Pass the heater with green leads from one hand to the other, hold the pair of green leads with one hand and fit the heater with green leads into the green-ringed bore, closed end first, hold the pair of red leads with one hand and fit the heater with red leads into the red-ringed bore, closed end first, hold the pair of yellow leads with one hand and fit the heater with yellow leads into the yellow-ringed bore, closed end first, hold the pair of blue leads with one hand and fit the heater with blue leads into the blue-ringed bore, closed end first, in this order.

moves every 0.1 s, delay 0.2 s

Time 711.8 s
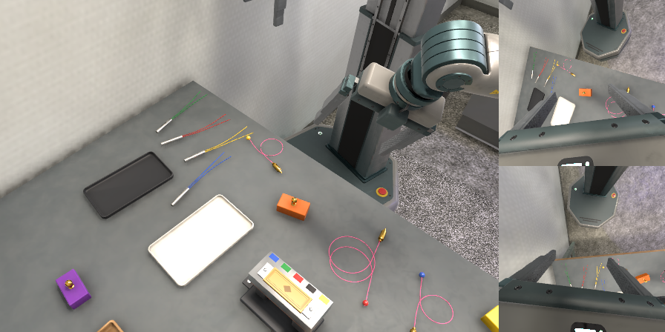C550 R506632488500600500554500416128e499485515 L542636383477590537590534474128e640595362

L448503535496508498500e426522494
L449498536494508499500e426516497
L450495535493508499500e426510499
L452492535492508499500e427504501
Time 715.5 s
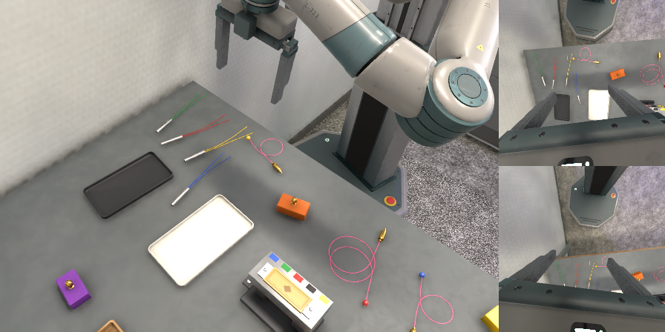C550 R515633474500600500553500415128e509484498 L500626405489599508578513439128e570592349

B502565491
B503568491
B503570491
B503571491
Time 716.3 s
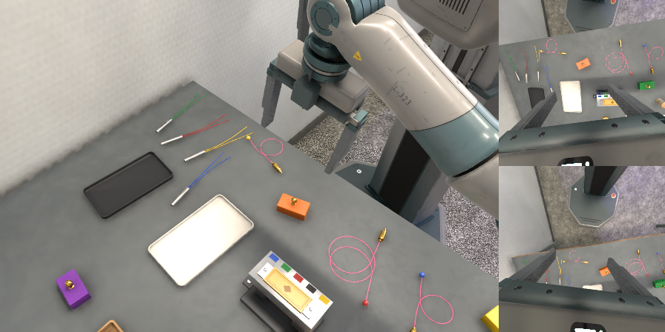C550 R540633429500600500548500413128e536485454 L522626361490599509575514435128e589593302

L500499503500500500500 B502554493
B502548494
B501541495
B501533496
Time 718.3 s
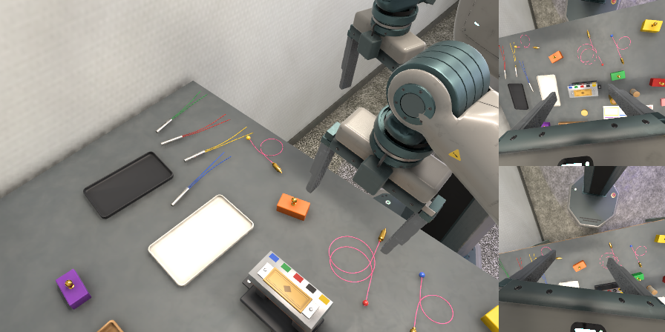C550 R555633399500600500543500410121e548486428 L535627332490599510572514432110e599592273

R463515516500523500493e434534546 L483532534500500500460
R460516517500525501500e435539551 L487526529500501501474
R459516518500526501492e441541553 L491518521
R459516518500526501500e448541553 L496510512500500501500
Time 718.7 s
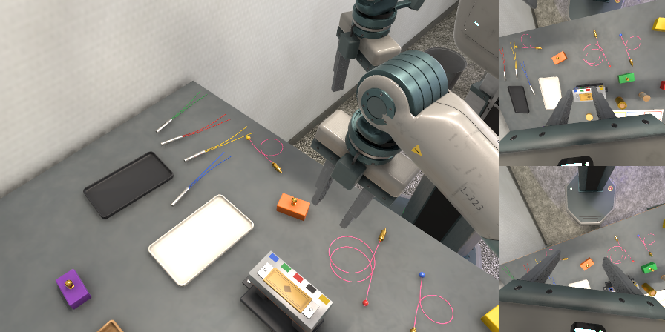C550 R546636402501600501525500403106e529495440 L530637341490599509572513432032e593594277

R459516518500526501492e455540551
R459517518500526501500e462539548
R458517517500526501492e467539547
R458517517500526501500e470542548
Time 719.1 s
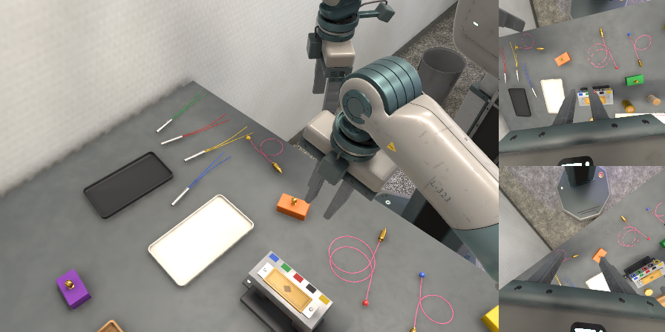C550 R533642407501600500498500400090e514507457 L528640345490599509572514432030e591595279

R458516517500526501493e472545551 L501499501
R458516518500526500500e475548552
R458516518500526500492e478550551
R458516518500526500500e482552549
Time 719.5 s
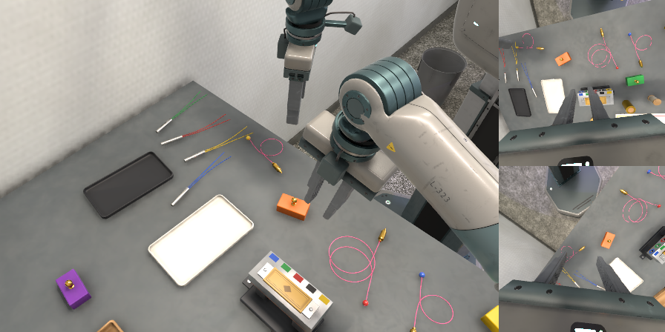C550 R521646412501600500474500404075e507516468 L528640345490599509572514432030e591596279

R459516517500526501492e485553547
R459516518500527501500e488554544
R458516517500527501494e491552540
R458516518500527501500e494551535
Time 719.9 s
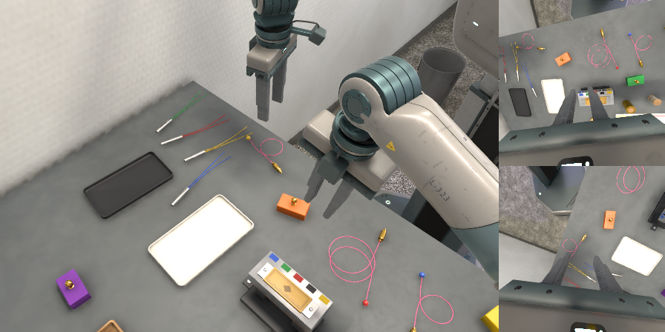C550 R507652417501600500445500416059e500535487 L528640345490599509572514432030e591596279

R458516517500526501494e496550531
R458516517500526501500e498548527
R458516517500526501495e499541521
R459516518500526501500e500529514
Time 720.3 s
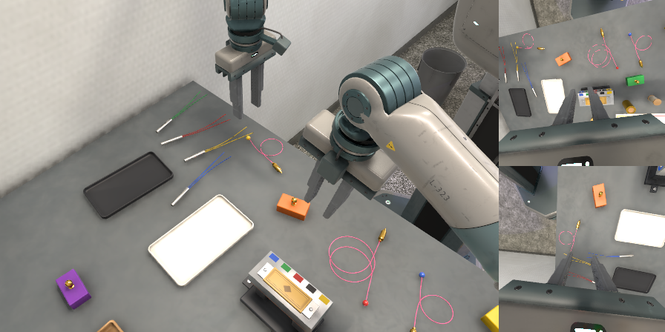C550 R495656422501600500426500433047e499547496 L528640345490599509572514432030e591595279

R459516518500526501495
R459516517500526501500
R459516516500526501495
R459516516500526500500
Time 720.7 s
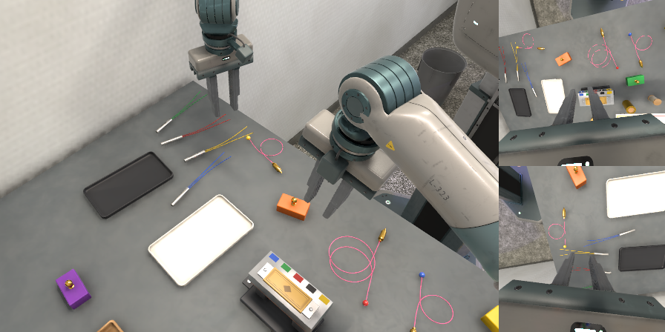C550 R480662428501600500409501459037e499558503 L528640345490599509572514432030e591595279

R458515516500526500500
R458515517500526501500 L501499500
R458515516500526501500
R459516517500526501500
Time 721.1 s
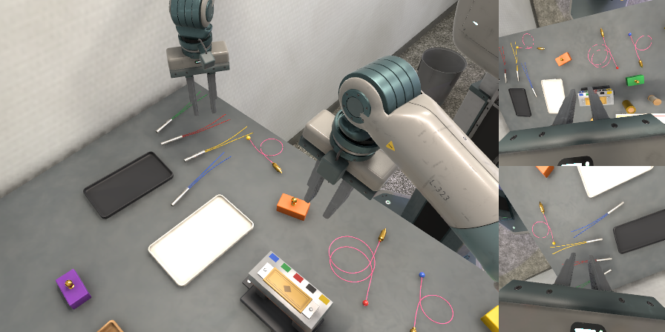C550 R467668433501600500401501485032e498562503 L528640345490599509572514432030e591595279

R459516516500526501500
R460517516500526501500e494514483
R461518516500526501500e494515482
R462522515500526501500
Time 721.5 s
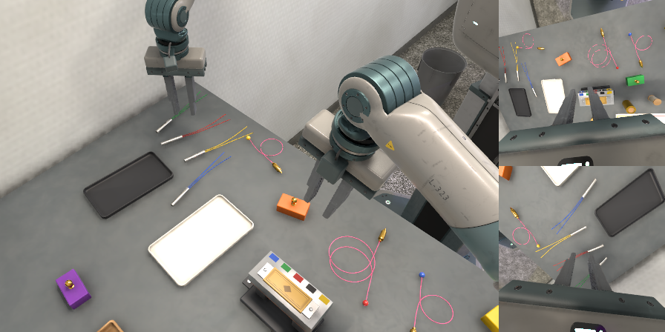C550 R454673438501600500401501513032e497567500 L528640345490599509572514432030e591595279

R464524514500526501500
R468525512500524501500
R473523511501522501500
R481519508501517501500
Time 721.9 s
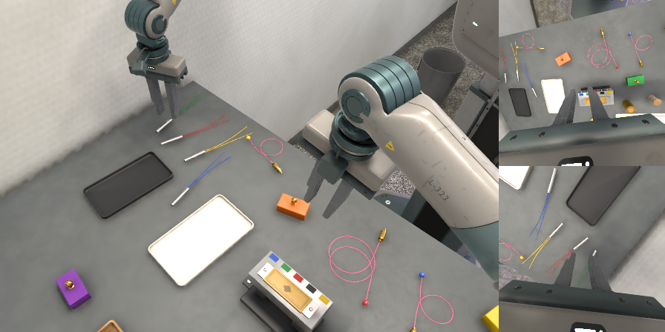C550 R442680442501600499408501540032e496573495 L528640345490599509572514432030e591596279

R487513505500512501500
R493507503
R497502502500503501500
hold
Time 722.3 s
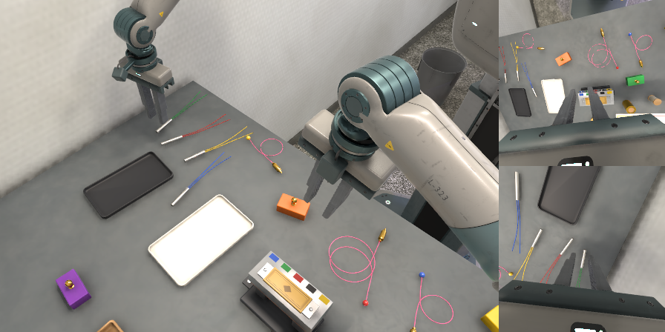C550 R436686445501600500417501556032e495578491 L528640345490599509572514432030e591596279

hold
hold
hold
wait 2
R503497499 L502499498
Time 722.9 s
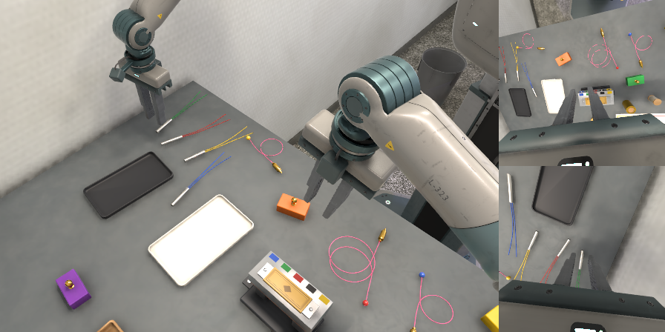C550 R435687445500600500418501557032e495578491 L528640345490599509572514432030e591596279

hold
hold
L502499499
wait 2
R501505499500500500496 L502499499
R500513498500499501495
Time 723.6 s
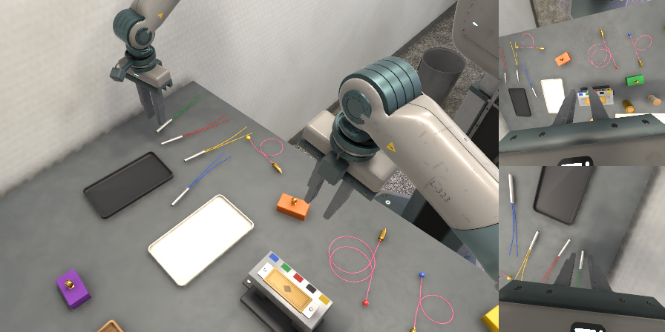C550 R435686445500600500418500557032e495577491 L528640345490599509572514432030e591595279

R499523497
R498529497501499501500 L502499499500501500500
R499527498
R500520498
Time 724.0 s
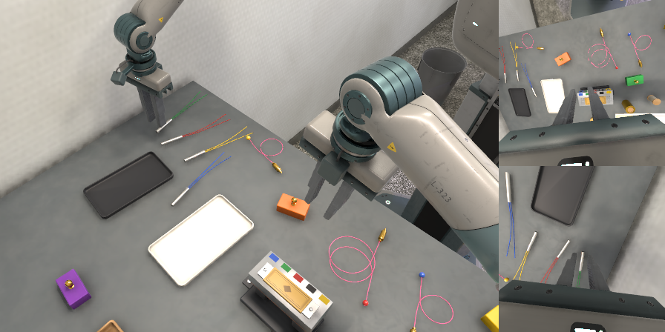C550 R435691445500600500417500556027e495582488 L528640344490599509572514432030e592595278

R501512500
R502506500
hold
hold
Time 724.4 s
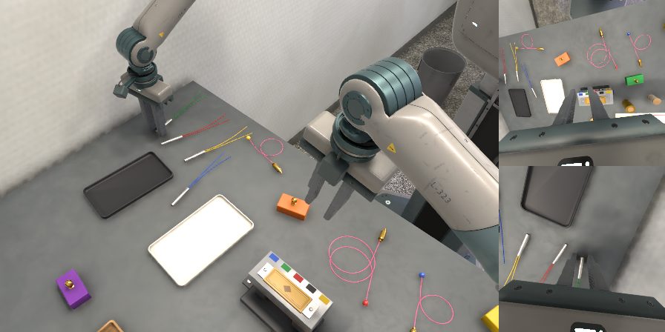C550 R434697444500600500417500556027e495585486 L528640344490599509572514432030e592595278

hold
R501499500500500500474
hold
hold
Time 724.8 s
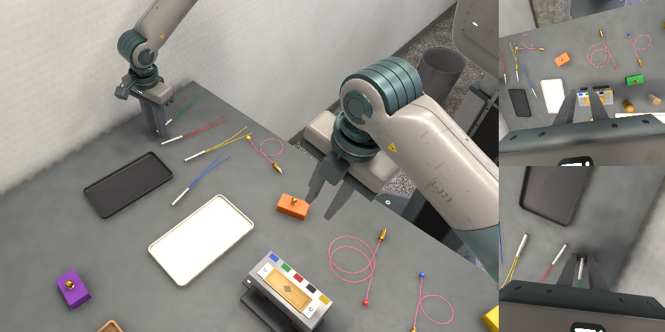C550 R434698444500600500417500556026e495586486 L528640344490599509572514432030e592595278

hold
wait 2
R503493500
R505486501 L501499500
R508473501 L500499500500499500500
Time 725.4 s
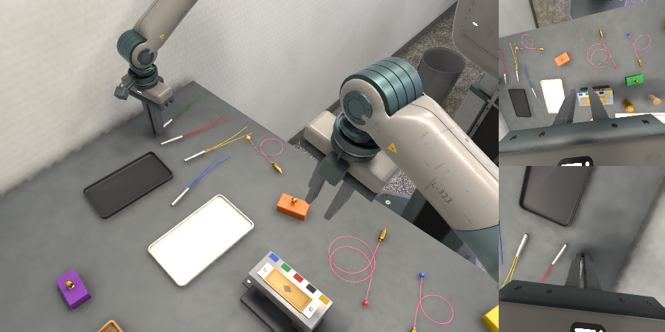C550 R434698444500600500417500556008e495586486 L528640344490599509572514432030e592595278

R513460501499500499500
R518445499497501497500
R524436497496501494500e504462526 Le499500501
R528430494494501492500e506464526
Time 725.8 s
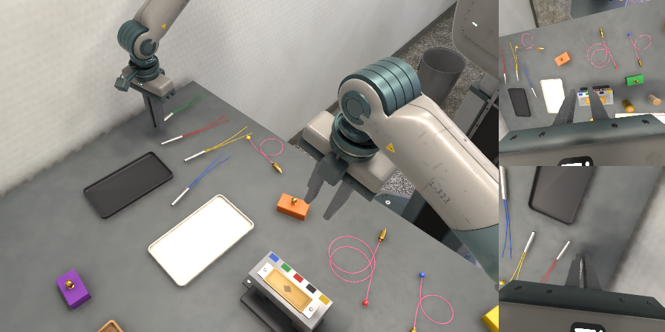C550 R437688445500600499417500556008e496578492 L528640344490599509572514432030e591595279

R531429490492501489500e506466522
R534431483491502488500
R536435476490502486500
R539443466490502486500
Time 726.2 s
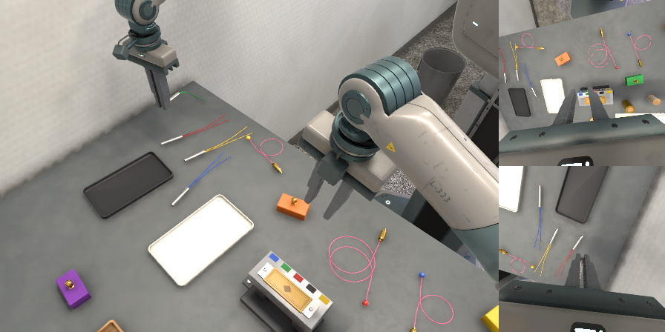C550 R445668442509599492419512557008e498567501 L528640344490599509572514432030e591595279

R540450457489502486500
R543460447489502486500
R544469441489502486500
R546479438489501486500e493504479
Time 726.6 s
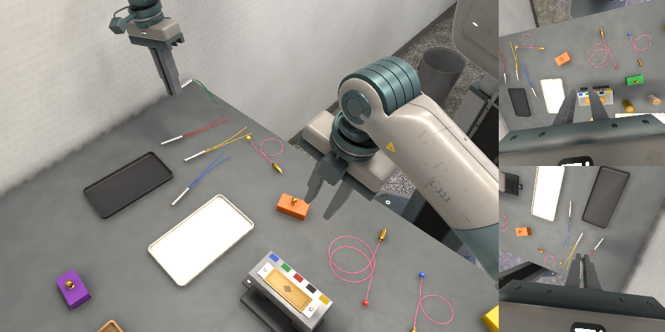C550 R457652431522596481423529557008e499562503 L528640344490599509572514432030e591595279

R547486436489501487500e492506476
R548490434489502487500
R548493434489502487500
R548494434489502487500
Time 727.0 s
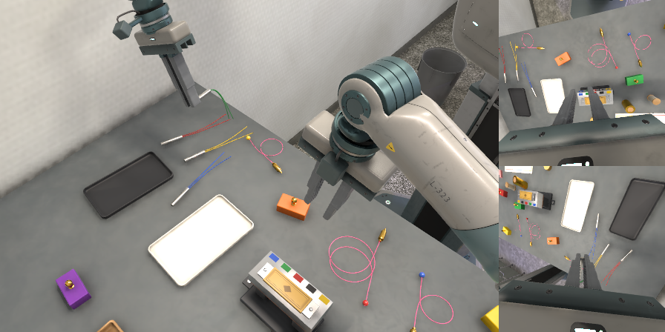C550 R469647414533590472428544554008e497562499 L528640344490599509572514432030e591595279

R548494434489502487500
R547494433489502487500
R547494434489503487500e494520469
R547494434489502487500e495520467
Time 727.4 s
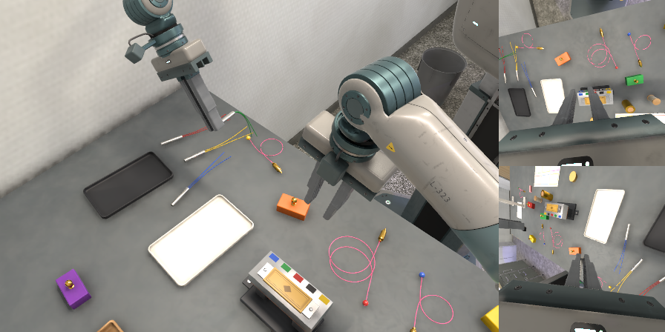C550 R485645391546580460437560549008e495568490 L528640344490599509572514432030e591595279

R547493434489503487500
R546494434489502487500
R546495435490503487500
R545498436489502487500
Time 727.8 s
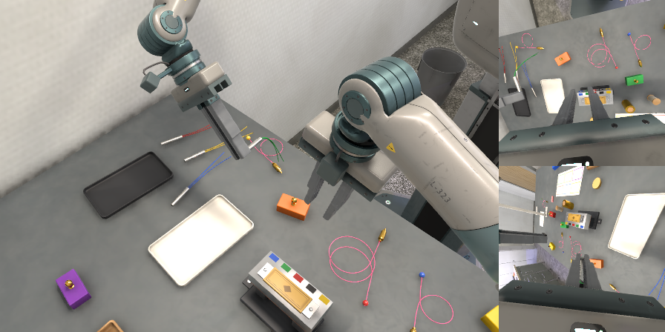C550 R499644371555568451448574543008e493574480 L528640344490599509572514432030e591595279

R544503438490502488500
R541508443490502488500
R537512448491503489500
R531514458492502491500
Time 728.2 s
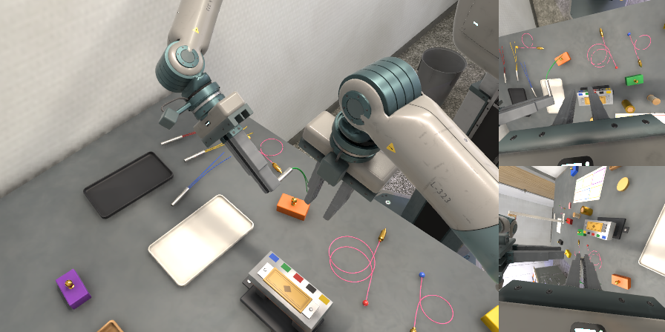C550 R510644354562556445458583537008e493581471 L528640344490599509572514432030e591595279

R524513467494502493500
R517509477495501495500
R511506485
R507503492498501498500e502507490
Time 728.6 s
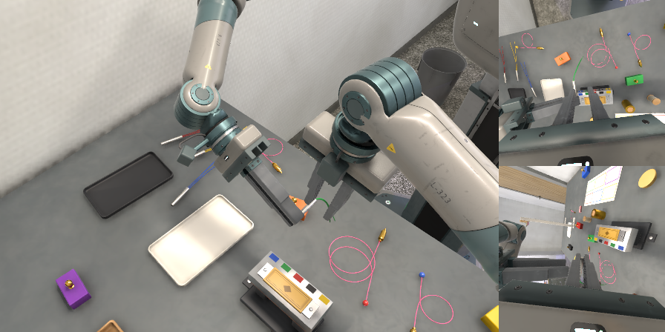C550 R520648340566545439467590530008e496595461 L528640344490599509572514432030e591595279

Re501502494
hold
hold
hold
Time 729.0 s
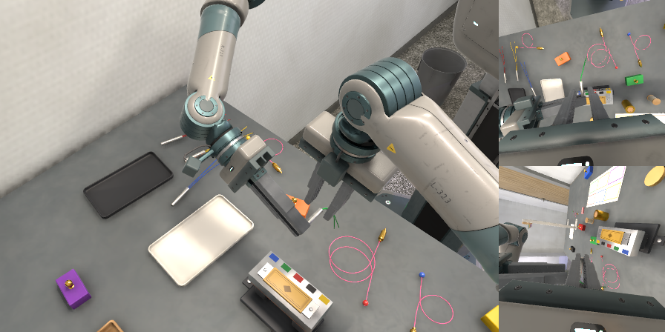C550 R521649337566542438469591529008e496596459 L528640344490599509572514432030e591595279

hold
hold
L501499501
R501499501
L501499502
R501500502
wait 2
R501499501
hold
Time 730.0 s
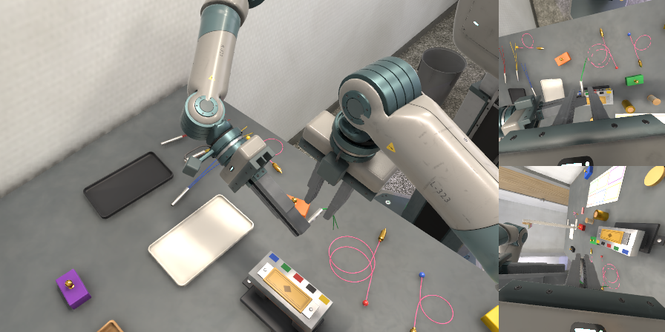C550 R521650338566542438469591529008e496596459 L528640344490599509572514432030e591595279

L501500500500500500496
L501503501
L501507501
L500514502
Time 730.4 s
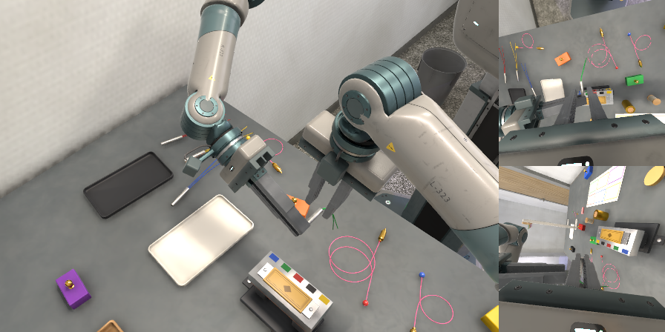C550 R521650338566542438469591529008e496596459 L528640344490599509572514432026e591595279

L500521503500501500500
L499524504
L499523504
L499517503
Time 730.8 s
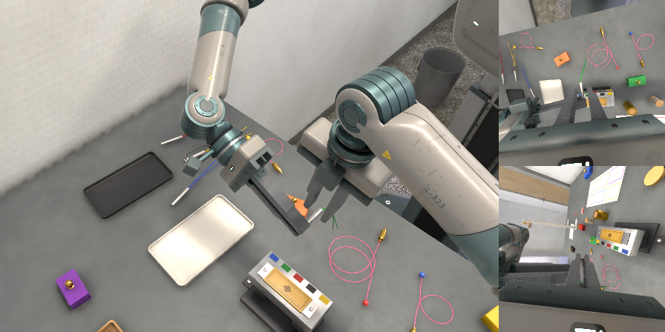C550 R521650338566542438469591529008e496596459 L528646345490599510572514432026e592599279

L500511502
L501506501
hold
hold
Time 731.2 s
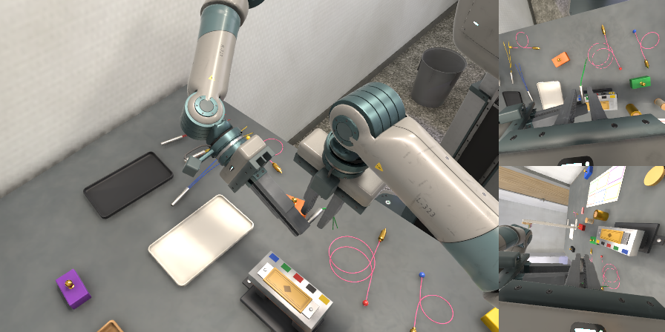C550 R521650338566542438469591529008e496596459 L527651346490599510572514432026e592601280

L501499500500500501474
hold
hold
hold
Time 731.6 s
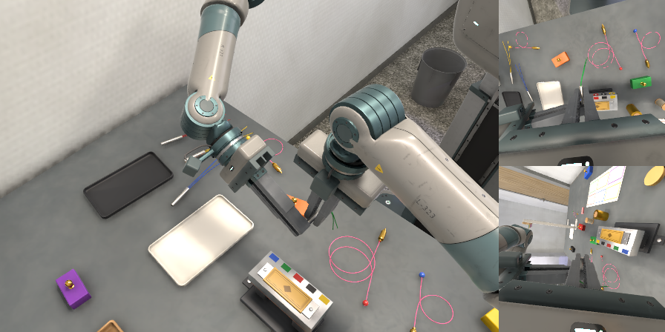C550 R522650338566542438469591529008e496596459 L527651346490599510571514431008e592601280

hold
hold
R501499501500500500520
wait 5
L501499501
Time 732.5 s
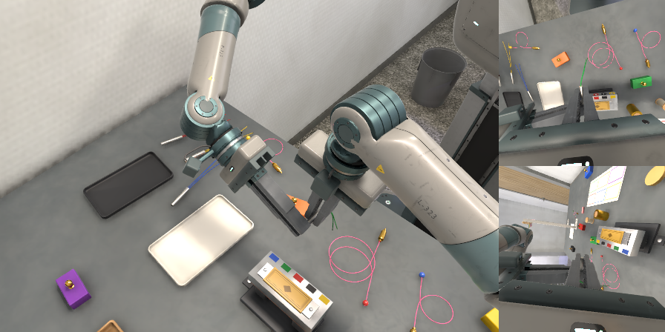C550 R522650338566542438469591529008e496596459 L527651346490599510571514431008e593601280

R501499500
R499498501
R497497504500501500500
R494494508499500501500
R491492514497500502500
R489489519494498505506
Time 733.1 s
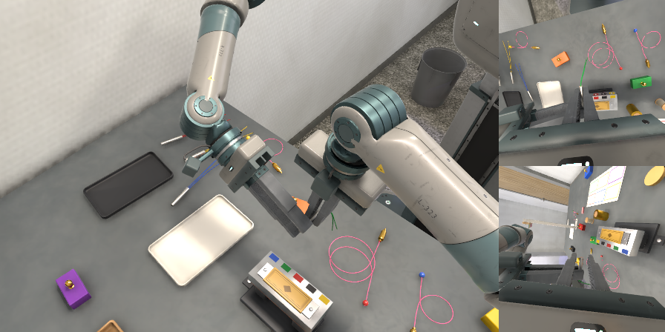C550 R521649338566542438469591529028e496596460 L527651345489599510572514432008e593601280

R490488523490497508500
R493489525486495510504
R497494524483494512500
R502500522481493514505
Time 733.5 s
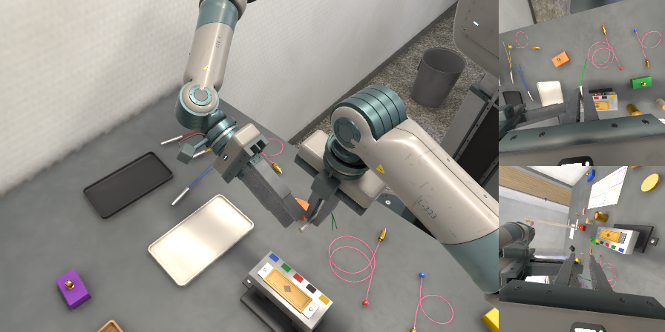C550 R517646344565542436464591522038e496595467 L527651346489599510572514432008e593602280

R506506519480493514500
R509512517480493515505
R511516516480494514500
R512518515480494514504 L501499500500500499500
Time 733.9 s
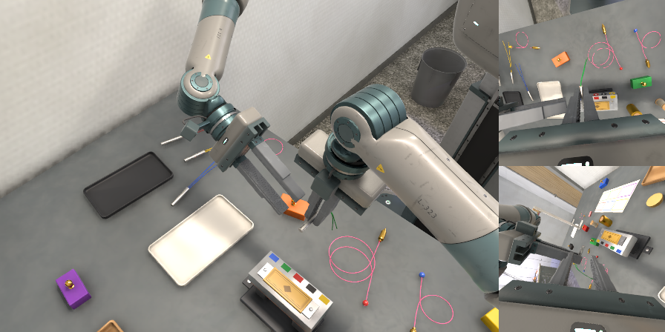C550 R517646349564538433452588504043e497599474 L527651346489599510572514432008e593602280

R512519515480493514500 L501499500499500499500
R512519514480493515504 L501499500498500498500
R512520514480493515500 L501499500497500497500
R513520514480493515503 L500499500497499496500
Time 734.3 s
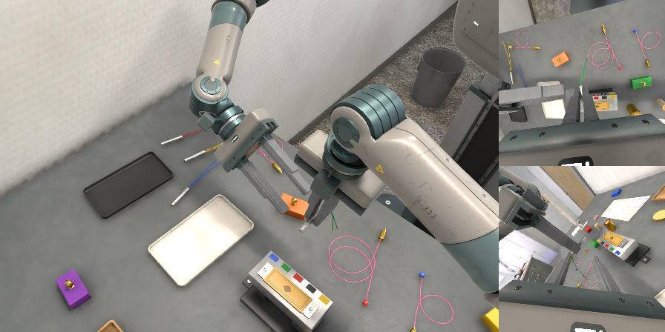C550 R520652354563534430440578483052e501608481 L527651346490599510572514432008e592601280

R513520515480493514500 L500499500496499496500
R513519514480493514500 L500499500496499496500
R513520514480494514500 L501499500496500496500
R513520514480494515500 L501499499496500496500
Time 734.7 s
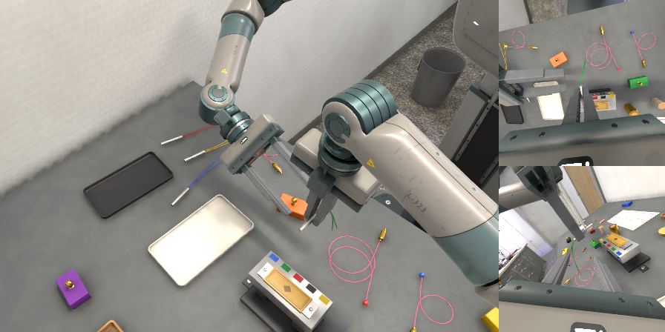C550 R524659359564528428430559461059e507620487 L527651346494600506573508432008e589600282

R513520515480494515500 L501499499496500496500e489489505
R512518514480494514500e516523506
R511516513482494513500e514520503 L501499500498499497500e492484501
R509513510485495510500
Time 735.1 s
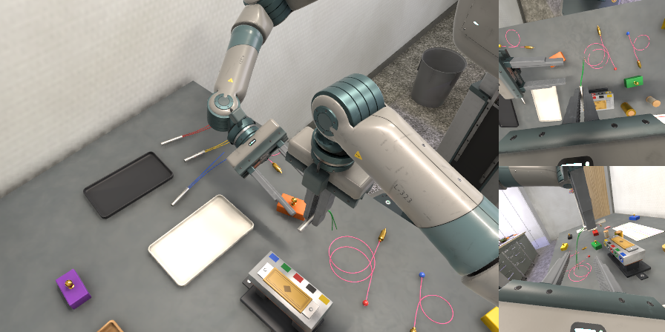C550 R528665363565522427425538445059e513629491 L527651345498600502573502431008e586598284

R508510508490496508500
R506506505493497505500
hold
R502501501
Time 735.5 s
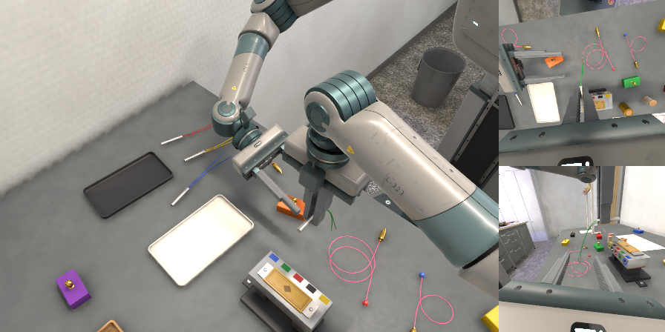C550 R530669366566518427425522437059e516632492 L527651345501600501573500432008e585595284

hold
hold
hold
R506500496501503500500
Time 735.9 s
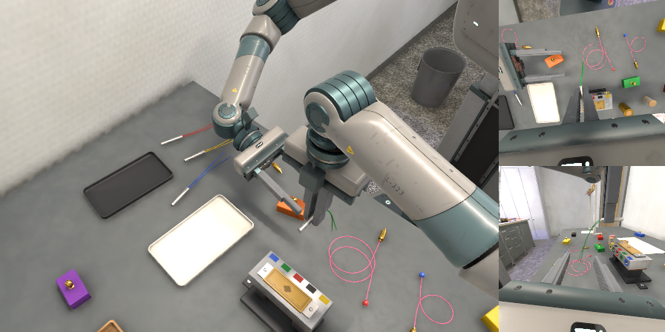C550 R531670367567517428426518436059e516633492 L527651345501600501573500432008e585595284

R511501490501505499500
R520504479502509498500
R528505470503512497491
R531506465502511497500
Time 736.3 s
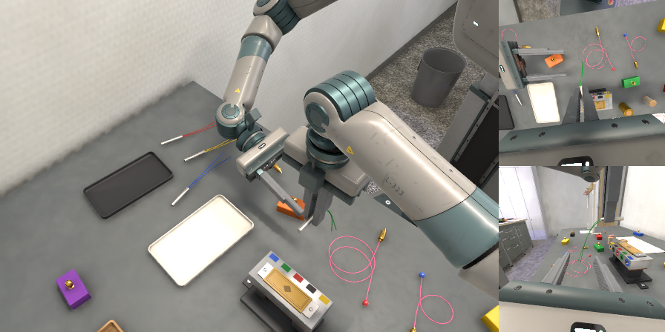C550 R533671365564517425423519439059e517635492 L527651345501600501573500432008e585595284

R529506465502509498500
R523505472
R516503479
R509502489
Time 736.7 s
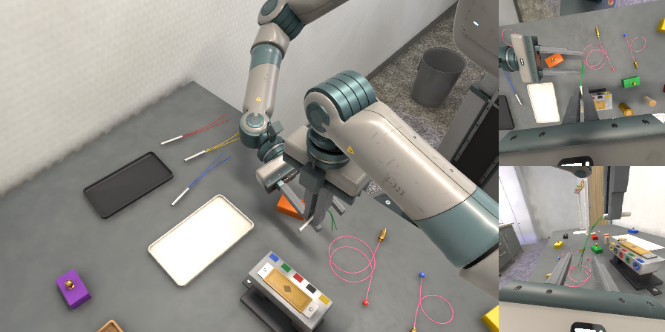C550 R541673355557518420418522447050e520638491 L527651345501600501573500432008e585595284

R505500495500501500497
R503500498500500500497
R502499500500500500460
R501499500500500500460
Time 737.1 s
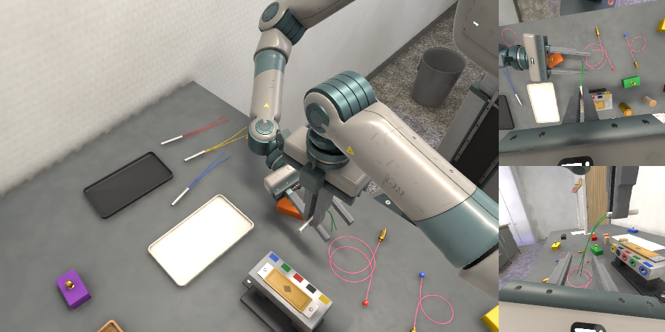C550 R544673351556518419417523448047e521640487 L527651345501600501573500432008e585595284

R501499500500500500484
hold
hold
hold
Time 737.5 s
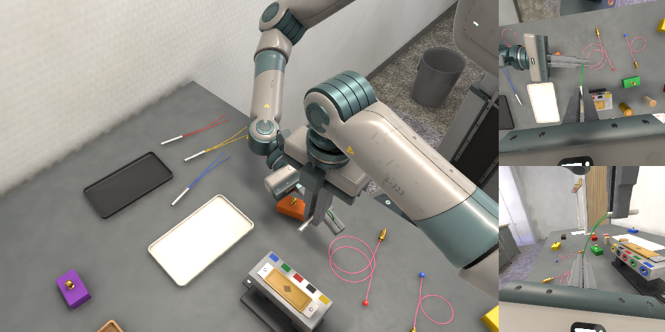C550 R544673351556518419417523448000e521640487 L527651345501600501573500432008e585595284

L501503500
R501500501 L501509500
R500501503502501500500 L501521500
R500503507504502499500 L501531500499501501500
R499505512507504498500 L502540500
R499507516510505497500 L501545500
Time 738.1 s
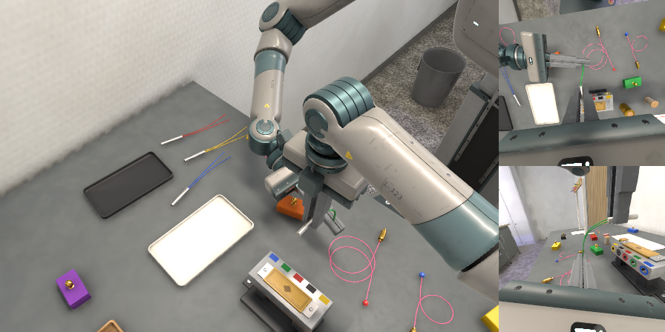C550 R544674352555518419417523449000e521640487 L527655345501600501573500432008e585596284

R499509519512506496500 L501548500e506523504
R500511519514507496500 L501548499
R502512518514507495500 L501544499
R503511515514507495500 L500537498
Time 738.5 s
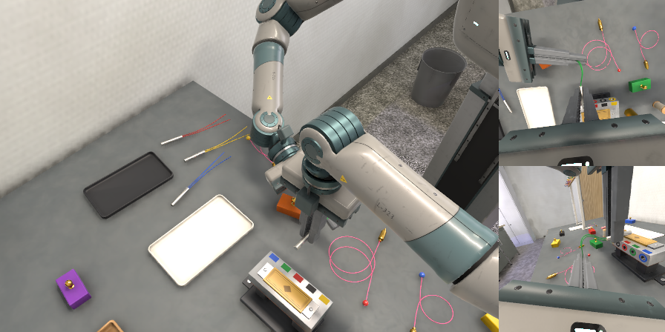C550 R543676356552525418416531456000e519636492 L527669345500600500573500432008e587603285

R503510512513506496500e483474503 L499526497
R502507507510505497500e484477497 L497516496
R498505502507504498500e488484494 L497507495
R497502498504502499500e493492493 L497503495
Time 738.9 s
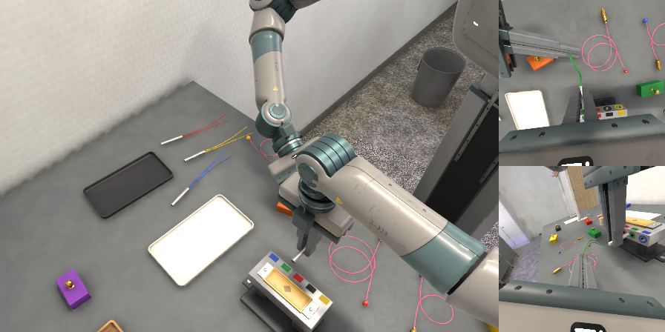C550 R544680361547535419415541468000e513627495 L526680344500600500573500431008e588609287

R497500497 L497500496
R498499497 L498499497
hold
hold
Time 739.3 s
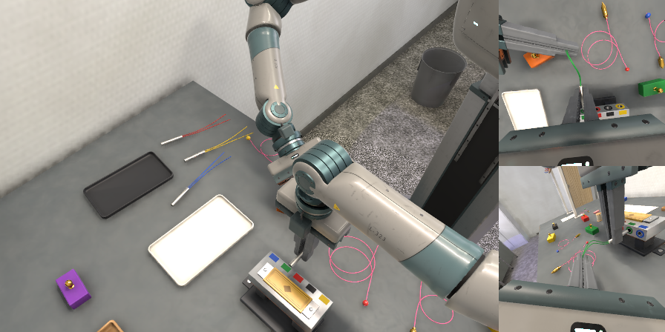C550 R543681360546537419414543471000e511625494 L525681343500600500573500432008e589610287

R501499500
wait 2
R501499500 L500499499
R500499499 L499499499
R499499498 L498499498
R498499497 L497499497500501501500
